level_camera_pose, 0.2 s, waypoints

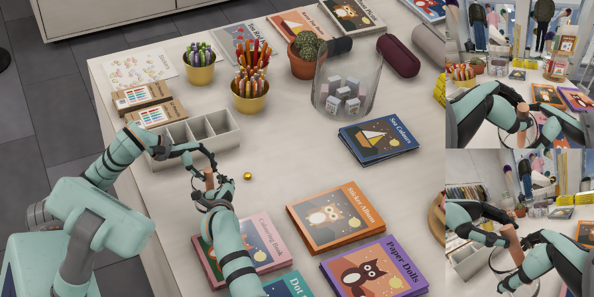R -42 1198 987, -57 51 65, 75 0 66, 72, tips 13 -4 105, 17 81 105, 3 80 105. L -41 1140 986, 59 64 -49, -66 3 -75, 25, tips 13 -20 104, 18 -56 105, 3 -59 105. Camera 1317, 0 73 68, 100 0 0
R490800497443551565575500566072t500500500i500500500m500500500 L490785496559564451434503425025t500500500i500500500m500500500

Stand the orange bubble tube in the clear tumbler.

R489802497443551565575500566056t502521502i500487501m501493500 L487779500560564452438500422044t500509500i500489500m500492500
